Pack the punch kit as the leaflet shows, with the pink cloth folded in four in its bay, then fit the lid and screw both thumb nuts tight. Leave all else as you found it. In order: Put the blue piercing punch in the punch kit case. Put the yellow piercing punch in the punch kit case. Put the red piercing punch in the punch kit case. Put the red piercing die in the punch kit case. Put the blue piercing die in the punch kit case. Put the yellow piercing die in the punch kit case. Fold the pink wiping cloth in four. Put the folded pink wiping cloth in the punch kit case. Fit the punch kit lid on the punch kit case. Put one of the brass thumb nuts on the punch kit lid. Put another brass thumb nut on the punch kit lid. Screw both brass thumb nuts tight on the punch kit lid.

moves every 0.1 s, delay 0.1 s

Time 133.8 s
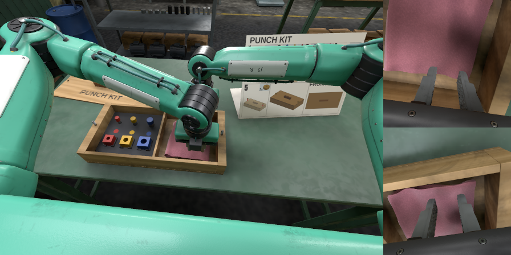C553 R513622343498599488600500490030e601555321 L509622314501599512599501489031e424552337 E506553

R505519499 L505519499
R502515499 L502514499
R500508499 L500508499
R499504499 L499504499
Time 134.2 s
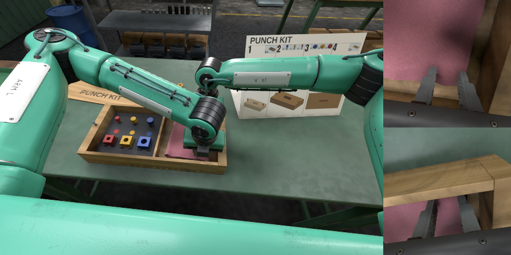C553 R516630343498599487600500490030e602559320 L512629314500599512599501489031e426557338 E506553

hold
R500500499
hold
hold
R500495498 L500496499
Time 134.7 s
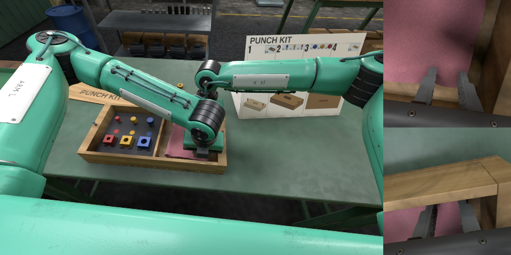C553 R516631343498599488600500490030e602559320 L512630314501599512599501489031e426557338 E506553

R499490497 L499491499
R497482498 L497482499500499499500
R495475499 L495474498
R491467503 L491468496
